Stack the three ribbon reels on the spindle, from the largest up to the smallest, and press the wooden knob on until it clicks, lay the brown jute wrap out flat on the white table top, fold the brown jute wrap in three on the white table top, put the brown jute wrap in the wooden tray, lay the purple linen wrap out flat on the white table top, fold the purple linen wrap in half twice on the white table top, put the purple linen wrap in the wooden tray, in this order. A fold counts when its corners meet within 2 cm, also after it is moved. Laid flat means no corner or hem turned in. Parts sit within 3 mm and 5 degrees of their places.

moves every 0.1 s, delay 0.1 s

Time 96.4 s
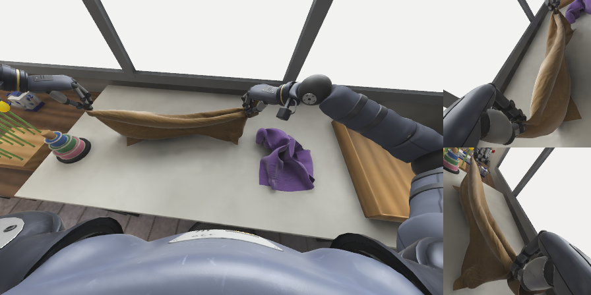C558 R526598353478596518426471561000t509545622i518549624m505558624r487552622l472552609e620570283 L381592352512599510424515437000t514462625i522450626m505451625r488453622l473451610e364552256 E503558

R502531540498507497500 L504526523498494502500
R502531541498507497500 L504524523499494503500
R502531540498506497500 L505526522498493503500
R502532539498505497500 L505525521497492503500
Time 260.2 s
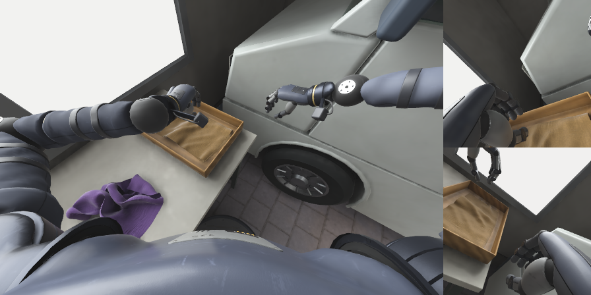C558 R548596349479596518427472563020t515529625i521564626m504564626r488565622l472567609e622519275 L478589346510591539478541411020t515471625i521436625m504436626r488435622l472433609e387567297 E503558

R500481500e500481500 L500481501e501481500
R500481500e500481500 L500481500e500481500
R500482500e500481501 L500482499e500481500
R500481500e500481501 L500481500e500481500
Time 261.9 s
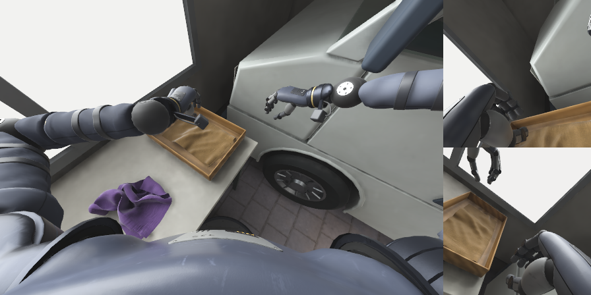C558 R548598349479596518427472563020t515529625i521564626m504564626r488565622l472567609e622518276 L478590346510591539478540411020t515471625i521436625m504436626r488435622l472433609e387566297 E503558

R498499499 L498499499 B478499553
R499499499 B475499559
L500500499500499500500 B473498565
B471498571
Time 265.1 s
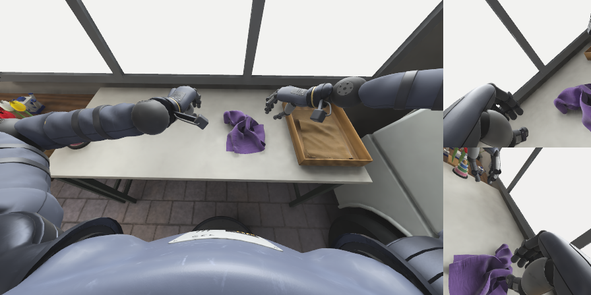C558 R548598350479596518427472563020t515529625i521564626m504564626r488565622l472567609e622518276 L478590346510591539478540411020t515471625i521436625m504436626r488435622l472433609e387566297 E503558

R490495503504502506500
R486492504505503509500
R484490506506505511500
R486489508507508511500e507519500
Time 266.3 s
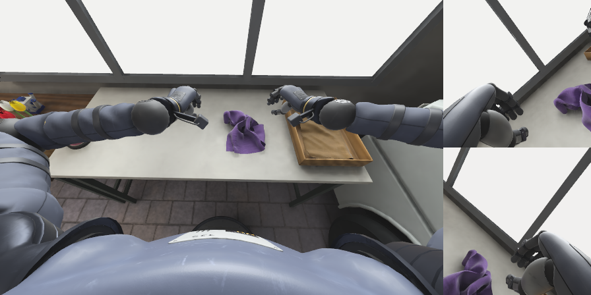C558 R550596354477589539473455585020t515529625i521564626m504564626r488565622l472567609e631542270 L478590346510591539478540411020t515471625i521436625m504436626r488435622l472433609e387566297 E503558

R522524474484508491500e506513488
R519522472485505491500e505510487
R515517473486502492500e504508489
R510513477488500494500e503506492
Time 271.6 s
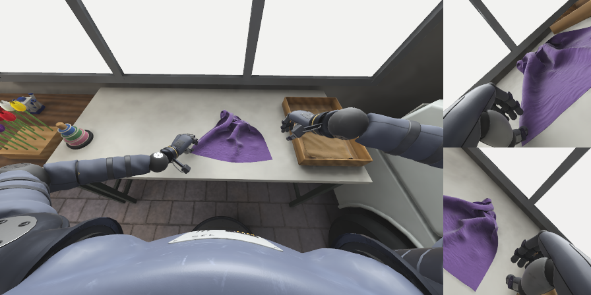C558 R563610336498600509477491597020t515529625i521564626m504564626r488565622l472567609e635551261 L464653348519591538459542419019t515470624i521436625m504436626r488435622l472433609e380584278 E503558

L476500499
L486484499t498509502
L495467499499499500500
L501463498495497502500t501498500
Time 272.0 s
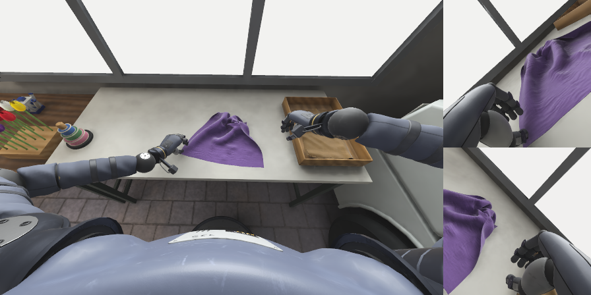C558 R563610336498600508477491597020t515529625i521564626m504564626r488565622l472567609e635551261 L454650347519591538459542419025t513476625i521436625m504436626r488435622l472433609e375578272 E503558

L504468494490494504500t502494499
L505473493487491505500t502493499
L505477492485491506500
L505482492487493505500e505486517
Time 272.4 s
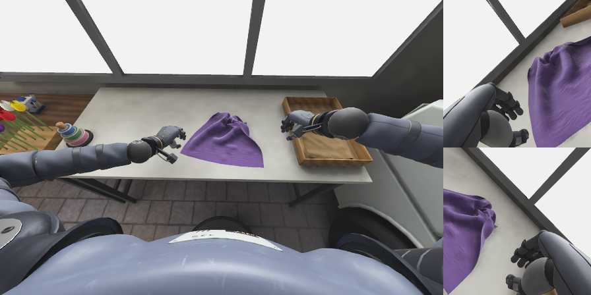C558 R563610336498600509477491597020t515529625i521564626m504564626r488565622l472567609e635551261 L455636344511596527465530411022t514473625i521436625m504436626r488435622l472433609e373568276 E503558

L503487493490495504500
L501493497495497502500
L501498499
hold
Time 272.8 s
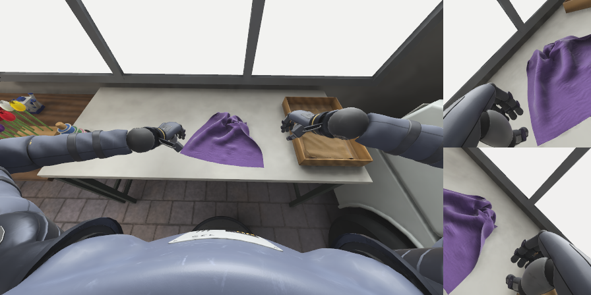C558 R563610335498600508477491597020t515529625i521564626m504564626r488565622l472567609e635551261 L456630341504599514471514405020t515471625i521436625m504436626r488435622l472433609e374564281 E503558

L500500500
R499502499t500496500i500504500m500504500r500504500l500504500 Lt500504500i500496501m500496500r500496500l500496500
R492510498499504499500t500488500i500512500m500512500r500511500l500512500 L503504501498499500500t500512500i500488501m500487500r500489500l500488500
R484520496498508499500t500486500i500514500m500515500r500512500l501512500 L506508502497498501500t500514500i500486500m500485500r500488500l500487500
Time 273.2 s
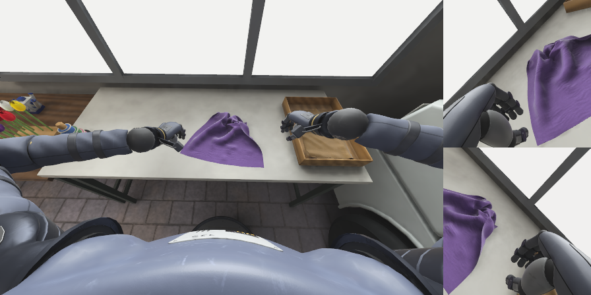C558 R563611335498600508478491597024t515527625i521566626m504566626r488567622l472569609e635551261 L456630341504599513471514405024t515473625i521434626m504434626r487433622l472431609e375564281 E503558

R477528495498511500500r500511500l500510500 L507511503497497501500r500489500l501490500
R473533494498513500500l500505500e480519536 L508512503496497501500
R472535492497513500500 L509513503495497501500
R472535492497513500500 L510514503495496501500
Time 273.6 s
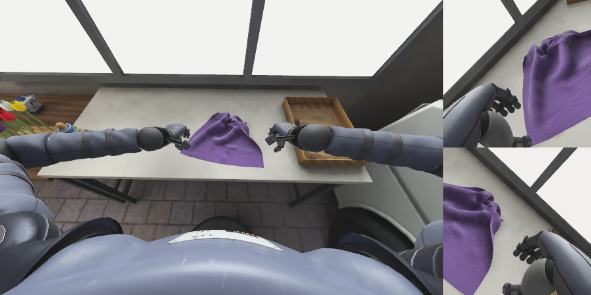C558 R552624333499600505495495600049t515515625i521579626m504580626r488579622l473581609e629558274 L460635342502600507475508403049t515485625i521421625m504420626r487420622l473418610e378567286 E503558

R473534493497513499500 L509513503496496501500
R475532493497513499500 L508510502497497501500
R480525494498510500500 L506508502497498501500
R486517496499507500500e482513513 L504506502
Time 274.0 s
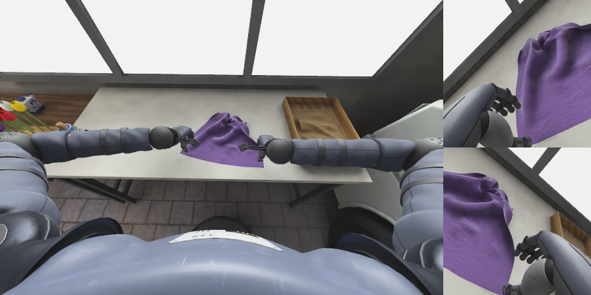C558 R541639329500600500515500599050t515515625i521579626m504580626r488580622l473582609e616571287 L463641343500600501480502402050t515485625i521421625m504420626r487420622l473418610e384571291 E503558

R493509498e490505508 L503502500499500500500
hold
hold
hold
R500511497500497500500 L497512498501502500500
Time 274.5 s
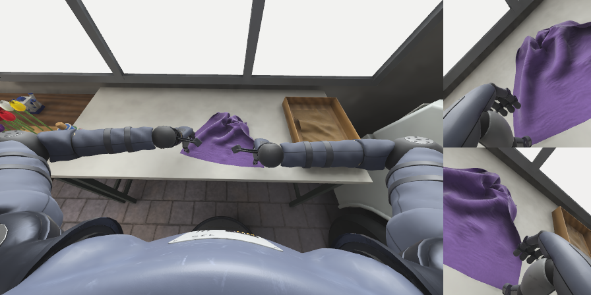C558 R538642329500600500519500598050t515515625i521579626m504580626r488580622l473582609e611575291 L464642343500600500481500402050t515485625i521421625m504420626r487420622l473418610e385571293 E503558

R500522495501494500500 L494523496501505500500
R499524495501494500500 L493525494500506500500e497504494
R499521496501495500500 L494522495501505500500
R500519497 L497519498
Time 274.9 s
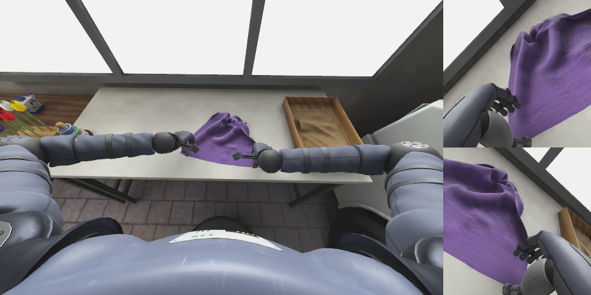C558 R538649327501600501513499599050t515515625i521579626m504580626r488580622l473582609e611578289 L462649342500600500475500403050t515485625i521421625m504420626r487420622l473418610e384573291 E503558

R500515498500499501500 L499515499
R500508500 L500508500
hold
hold
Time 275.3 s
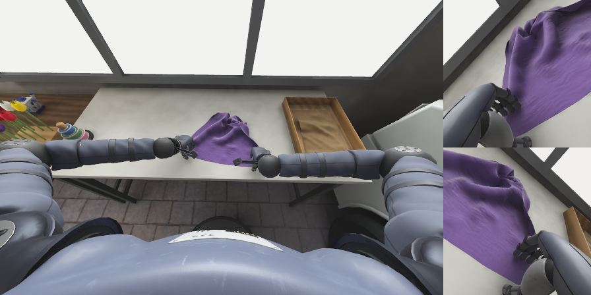C558 R538655327500600501510499599050t515514624i521579626m504580625r488580622l473582609e611580288 L461655342500600502473502404050t514485624i521421625m504420626r487420622l473418610e385576291 E503558

Lt501501500
Lm500501500
Rt501506500i500496500m500496500r500496500l500496500 Lt501495500i500504500m500505500r500504500l500502500
Ri500495500m500495500r500495500l500495500 Li500505500r500505500l500503500
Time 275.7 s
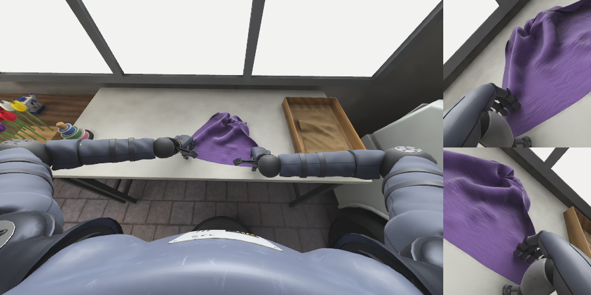C558 R538655327500600501510499599050t515514624i521579626m504580625r488580622l473582609e611580288 L462655342500600501473501404050t514486624i521421625m504421625r487420622l473418610e385576291 E503558

Rt500506500i500495500r500495500l500495500 Li500505500m500505500r500505500
Ri500494500m500495500r500495500l500495500 L499505500500500500500t501495500i500505500m500505500r500506500l500503500
Ri500494500m500495500r500495500l500495500 Li500505500m500505500r500505500l500503500
Rt501505500i500494500m500495500r500495500l500495500 Lt501495500i500505500m500505500r500506500l500503500
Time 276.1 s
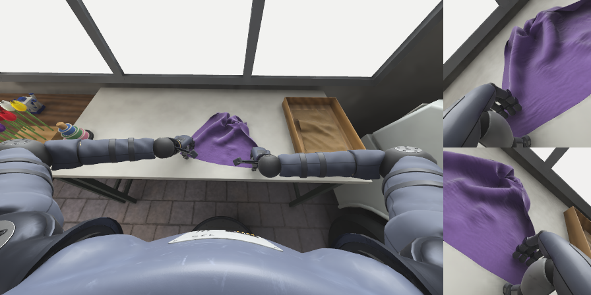C558 R538654327500600501510499600043t514516625i521573626m504573625r488573622l473575609e611580288 L462655342500600501472501404042t514484624i521427625m504427625r487427622l473422610e385576291 E503558

Rt501501500i500494500m500495500r500494500l500495500 Lt501500500i500505500m500505500r500506500l500503500
Ri500494500m500495500r500494500l500495500 Li500505500m500505500r500506500l500503500
Ri500494500m500495500r500494500l500495500 Li500505500m500505500r500506500l500503500
Ri500494500m500495500r500494500l500495500 Li500505500m500505500r500506500l500504500
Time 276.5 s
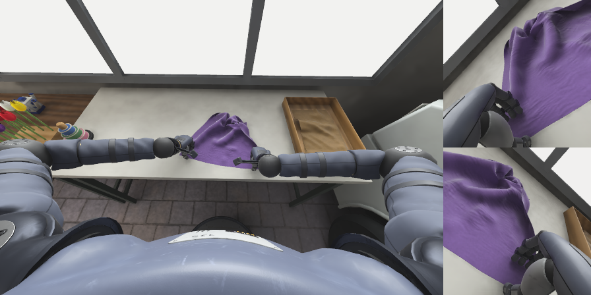C558 R538654327499600501510499599036t514516624i521567626m504567625r488566622l473569609e611580288 L462655342500600501472501404037t514485624i521433625m504433625r487434622l473426610e385576291 E503558

Ri500493500m500495500r500494500l500495500 Li500505500m500505500r500506500l500504500
Ri500493500m500495500r500494500l500495500 Li500505500m500505500r500506500l500504500
Ri500493500m500495500r500494500l500495500 Li500505500m500505500r500506500l500505500
Ri500493500m500495500r500494500l500495500 Li500505500m500505500r500506500l500505500
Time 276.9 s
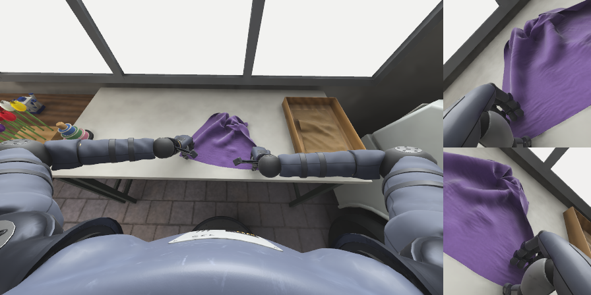C558 R538654327500600502510498599030t515515625i521559626m504561625r488559622l473562609e611580288 L462655342500600501472501404031t514485624i521439625m504439625r487441622l473431610e385576291 E503558

Ri500493500m500495500r500494500l500495500 Li500505500m500505500r500506500l500506500
Ri500493499m500495500r500494500l500495500 Li500505500m500505500r500506499l500506500
Ri500492498m500495500r500494500l500495500 Li500505500m500505500r500506499l500506500
Rm500495500r500494499l500495500 Li500505500m500505500r500505500l500506500
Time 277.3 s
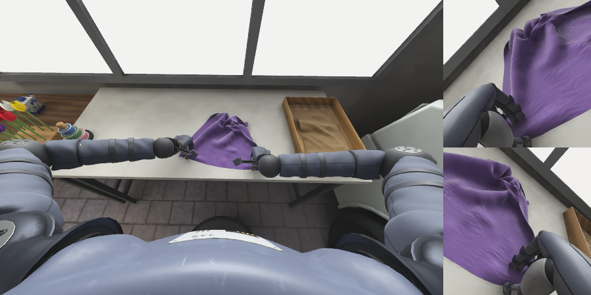C558 R538654327500600502510498599022t515517624i521552626m504555625r487552622l473556609e611580288 L462655342500600502472502404025t514485624i521445625m504445625r487449622l472438610e385576290 E503558

Rm500495500l500495500 Li500505500m500505500l500506500
Rm500495500l500495500 Li500505499m500505500l500506500
Rt500507500m501500500 Lt501492500i500501500m500501500l500508499
Rt501518498i500495498m500498499 Lt501481498i500506498m500502499
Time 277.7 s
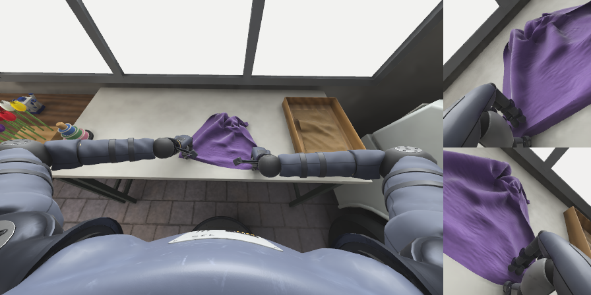C558 R538655327500600501510499599015t515518624i521547624m504548625r487547621l472550610e611580288 L462655342500600501472502404018t514485624i521451625m504452625r487453622l472445610e385576290 E503558

Rt502529493i499489495m501496497 Lt502470494i499511495m500505497
Rt503534489i498486493m500492496 Lt503464490i498516493m501508496
Rt503527490m501492497 Lt503473491i498512494m501508497
Rt502526491i497490495
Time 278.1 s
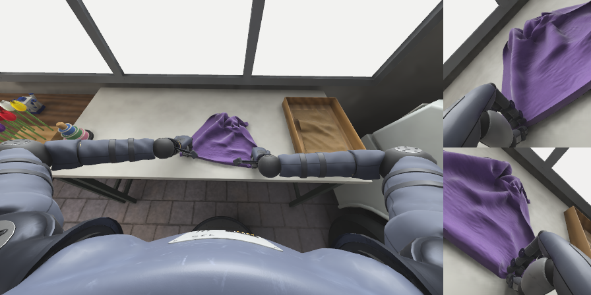C558 R538655327500600501510499600000t516530623i522543623m504546623r487547621l472549609e611580288 L461655341500600501472501404000t515469623i521455624m505455623r487453622l472450609e385576291 E503558

Lt503475491
Rt502526490i498488494 Lt503474491
Rt502527490
Lt502474490
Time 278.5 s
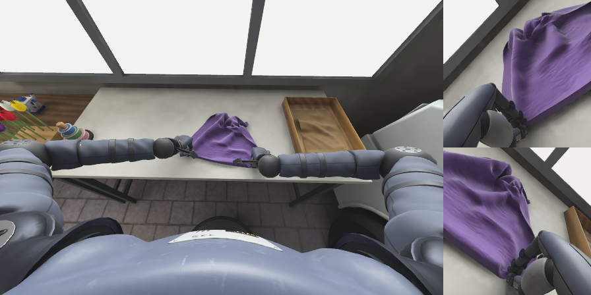C558 R538655327500600501510499600000t515531623i521544623m506545624r487547621l472549609e611581288 L461655342500600501472501404000t516468623i522455624m505455624r487453622l472450609e385576290 E503558

hold
R501504501
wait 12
R501502501 L500502501
R501490501 L500491501
R501477501t503526490e504486504 L500477501
R500472500 L500471500
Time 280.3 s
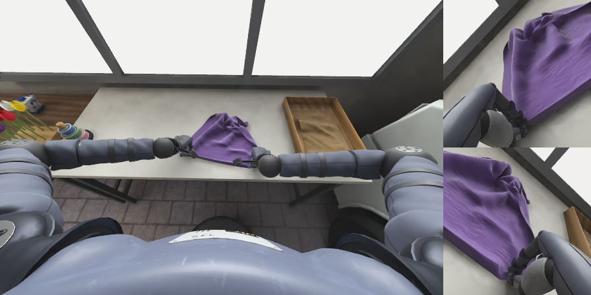C558 R538653326500600501510499599000t515532623i520545624m506546625r487547621l472549609e612580287 L461653341500600501473501404000t516468623i522455624m505455625r487453622l472450609e384575290 E503558

R500475499 L500475499
R501485500 L500486499
L500495500
R500500501
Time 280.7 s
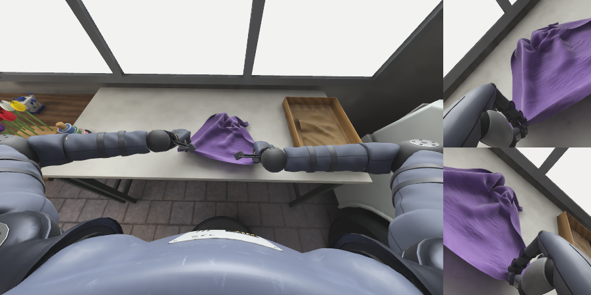C558 R538643327500600501510499599000t515533623i520545624m506546625r487547621l472549609e613575289 L461643341500600501473501404000t516468623i522455624m505455625r487453622l472450609e382571290 E503558

hold
hold
hold
hold
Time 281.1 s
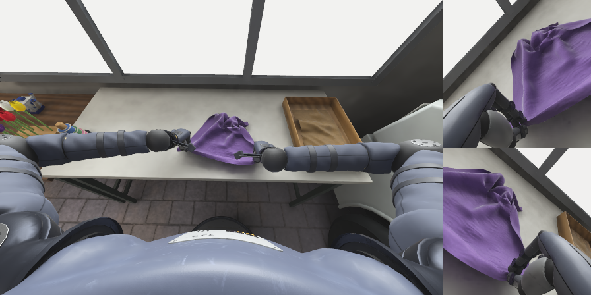C558 R538643327500600501510499599000t515533623i520545624m506546625r487547621l472549609e613574289 L461643341500600501473501404000t516468623i522455624m505455625r487453622l472450609e382570289 E503558

hold
R501488509502499499500 L501488506502498500500
R502474518505499499500 L502474512505497499500e500490504
R503465524506499500500 L502464517506496499500e500487505
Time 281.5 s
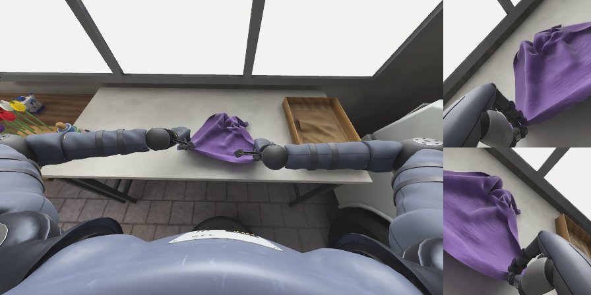C558 R538639329500600503509496600000t515533623i520545624m506546625r487547621l472549609e614574289 L462639343500600504474504403000t516468623i522455624m505455625r487453622l472450609e382570289 E503558

R504460528507499500500 L502460519507494499500e501488506
R504457530508498499500 L503458520508494499500e502488507
R503457530509498499500 L502457520508494499500
R503457530509498500500e503480502 L502457520508494499500
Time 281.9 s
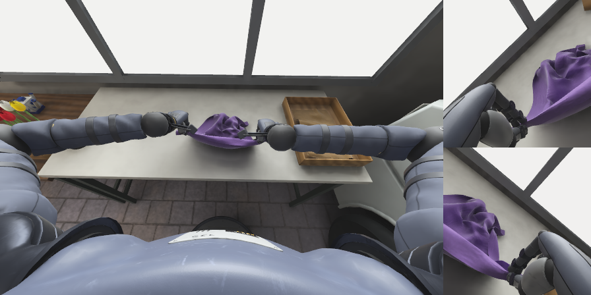C558 R540621342501599515507485599000t515533623i520545624m506546625r487547621l472549609e615565290 L463622352501599515483515403000t516468623i522455624m505455625r487453622l472450609e382564292 E503558

R504458531508499500500e501480503 L503458521508494499500
R504458533508499499500e500479504 L503459524508494499500
R503460534508498499500 L502460527508494499500
R503462536508498500500 L502462529508495499500
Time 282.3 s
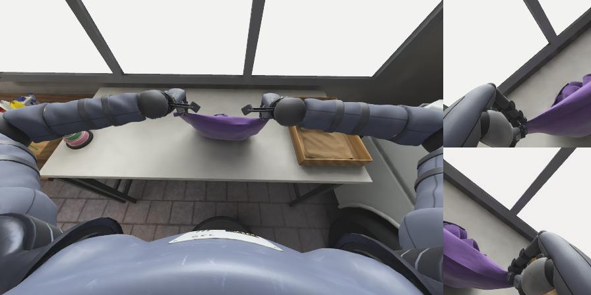C558 R541603357502596527505473596000t515532623i520545624m506546625r487547621l472549609e616556292 L464603362501596527492527404000t516468623i522455624m505455624r487453622l472450609e384560296 E503558

R503464537508499500500 L502464532508496499500
R502466539507499500500 L502465535507497499500e510486512
R502468541505500500500 L502467537505499499500
R502469543505500500500 L501469540504500500500
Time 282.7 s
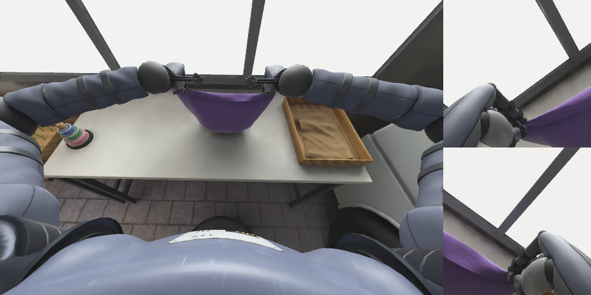C558 R543587374501593536503464593000t515532623i520545624m506545625r487547621l472549609e614550294 L464587378501593537498537407000t516468623i522455624m505455624r487453622l472450609e389555301 E503558

R502471544505500500500 L501472542504500500500
R502472546505500500500e483485513 L502473544505500500500
R502474546505500500500 L502474545505500500500
R501474546505500500500 L501474546505500500500e521490515
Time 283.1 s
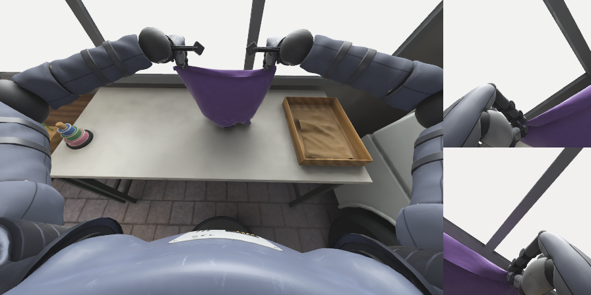C558 R543574394501591543503457590000t515532623i520545624m506545624r487547621l472549609e607545300 L465574397501591542497542409000t516468623i522455624m505455624r487453622l472450609e396550307 E503558

R501475546505500500500 L501474546505500500500
R501475546505500500500 L501475546505500500500
R502475546505500500500 L502475546505500500500
R501475545505500500500e463489517 L502476545505500500500e533488514
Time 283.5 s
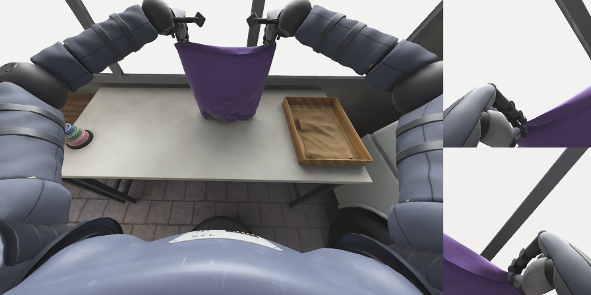C558 R544563415501588548503452588000t515532623i520545624m506545624r487547621l472549609e596541307 L466563417501588548497548412000t516468623i522455624m505455624r487453622l472450609e407546314 E503558

R501477542504501499500 L501477542505500500500e535487513
R501482531504501499500 L500482532504500500500
R500488520503500500500 L500488520
R501495509 L501494509502500500500
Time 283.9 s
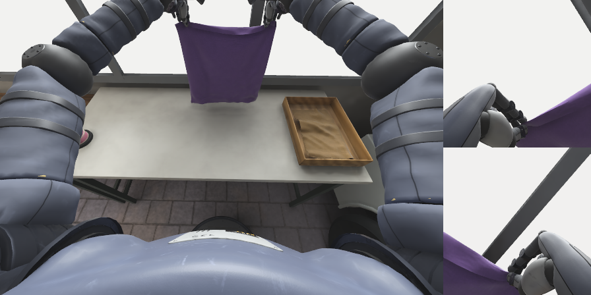C558 R545554431502585552503448585000t515532623i520545624m506545624r487547621l472549609e580537313 L466554434501585552497552415000t516468623i522455624m505455624r487453622l472450609e422541320 E503558

R501498502
R500500500 L500500500
L499500500
hold
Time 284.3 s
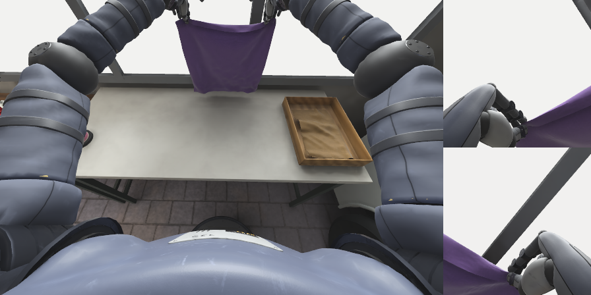C558 R544553433502585553503447585000t515532623i520545624m506545624r487547621l472549609e576537314 L466553435501585553497553415000t516468623i522455624m505455624r487453622l472450609e425541321 E503558

hold
hold
hold
hold
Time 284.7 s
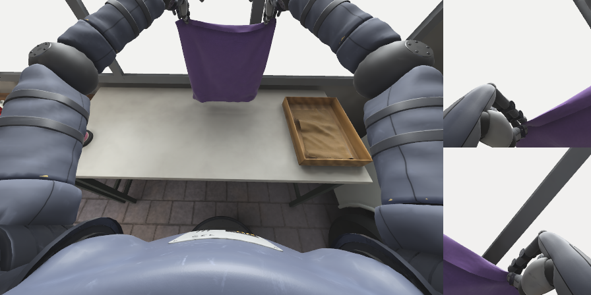C558 R544553433502585553503447585000t515532623i520545624m506545624r487547621l472549609e576537314 L466553435501585553497553415000t516468623i522455624m505455624r487453622l472450609e425541321 E503558

hold
hold
hold
hold
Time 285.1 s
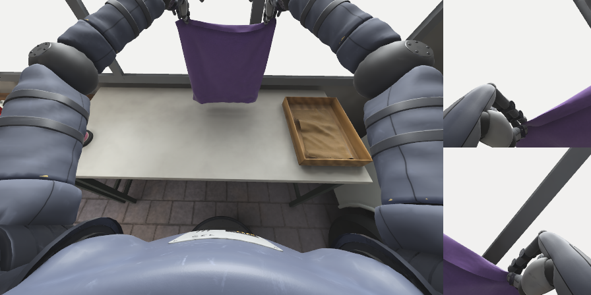C558 R545553433502585553503447585000t515532623i520545624m506545624r487547621l472549609e576537314 L466553435501585553497553415000t516468623i522455624m505455624r487453622l472450609e425541321 E503558

hold
hold
hold
hold
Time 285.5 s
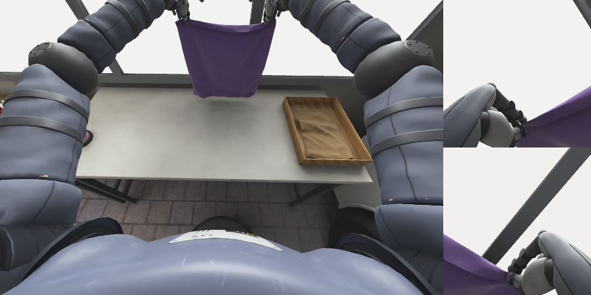C558 R545553433502585553503447585000t515532623i520545624m506545624r487547621l472549609e576537314 L466553435501585553497553415000t516468623i522455624m505455624r487453622l472450609e425541321 E503558

hold
hold
hold
hold
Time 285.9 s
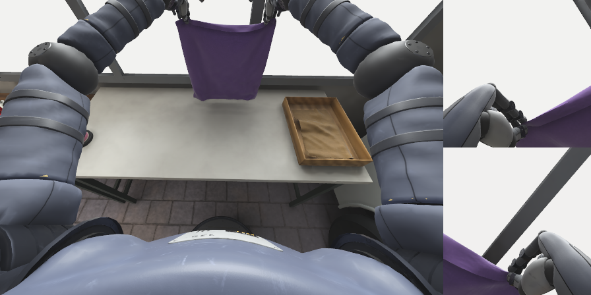C558 R545553433502585553503447585000t515532623i520545624m506545624r487547621l472549609e576537314 L466553435501585553497553415000t516468623i522455624m505455624r487453622l472450609e425541321 E503558

hold
hold
hold
hold
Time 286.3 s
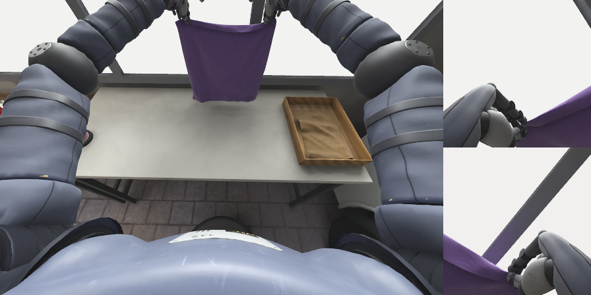C558 R545553433502585553503447585000t515532623i520545624m506545624r487547621l472549609e576537314 L466553435501585553497553415000t516468623i522455624m505455624r487453622l472450609e425541321 E503558

hold
hold
hold
hold
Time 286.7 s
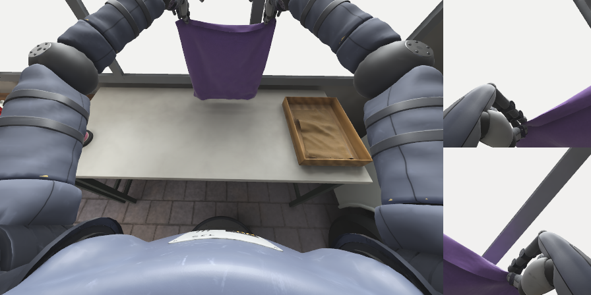C558 R545553433502585553503447585000t515532623i520545624m506545624r487547621l472549609e576537314 L466553435501585553497553415000t516468623i522455624m505455624r487453622l472450609e425541321 E503558

hold
hold
hold
hold
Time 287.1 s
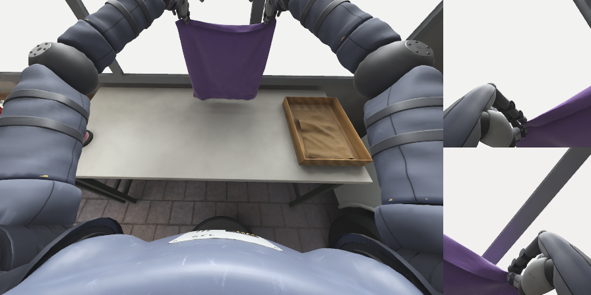C558 R545553433502585553503447585000t515532623i520545624m506545624r487547621l472549609e576537314 L466553435501585553497553415000t516468623i522455624m505455624r487453622l472450609e425541321 E503558

hold
hold
hold
hold
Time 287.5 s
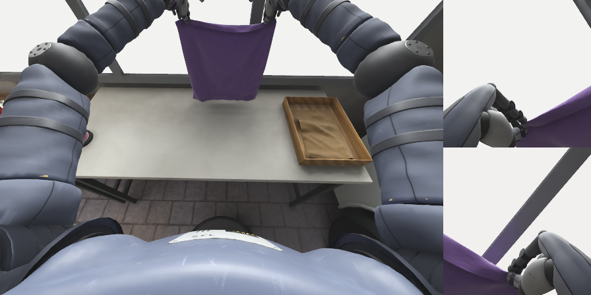C558 R545553433502585553503447585000t515532623i520545624m506545624r487547621l472549609e576537314 L466553435501585553497553415000t516468623i522455624m505455624r487453622l472450609e425541321 E503558

hold
hold
hold
hold
